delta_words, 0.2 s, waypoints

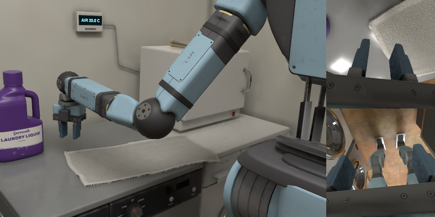R 808 297 1024, 0 100 0, 66 0 -75, 94. L -295 396 1063, 0 100 -2, 98 0 -18, 35. Camera 1328, 1 27 96, 100 -5 0

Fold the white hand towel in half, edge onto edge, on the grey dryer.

R right 0 L right 17 up 16 near 13 tipnear 4 ccw 6
